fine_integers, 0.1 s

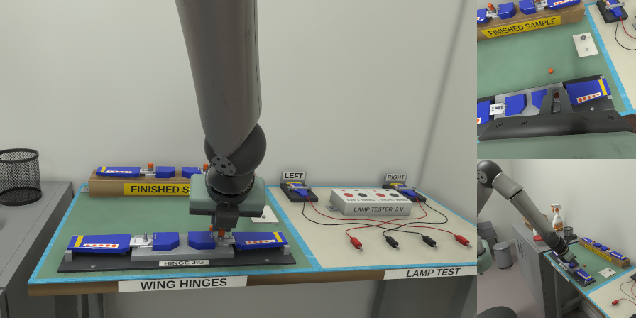R 538 -366 53, 59 -7 -81, -12 -99 0, 11. Base. Camera -27 -258 356, 93 -21 -30, -19 -98 9
53803,-36591,5279,29406,-1761,9655,1075,0,0,0

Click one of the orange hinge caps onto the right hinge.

53782,-36588,4738,29413,-1759,9638,6,3,-2,0
